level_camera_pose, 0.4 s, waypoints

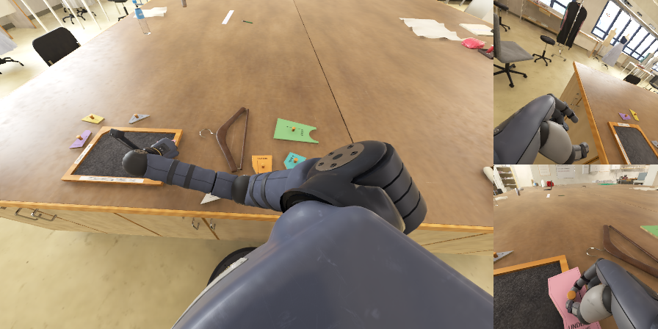R -342 515 421, -50 79 36, 59 1 81, 3, tips 15 33 124, 16 57 125, 7 45 62, -10 43 56, -22 42 51. L -596 348 -62, 2 47 88, 99 -11 4, 23, tips 15 -20 124, 15 -73 125, 6 -44 74, -10 -40 66, -22 -39 60. Base. Camera 595, 0 82 57, 100 0 0
R414629355450579536559501581003t500500500i500500500m500500500r500500500l500500500 L351587234502547588599489504023t500500500i500500500m500500500r500500500l500500500 B500500500

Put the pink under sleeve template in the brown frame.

R403635354451580535559500581000t501511497i501489496r500499500 L351587235502547588599489504023t500500499m500500499
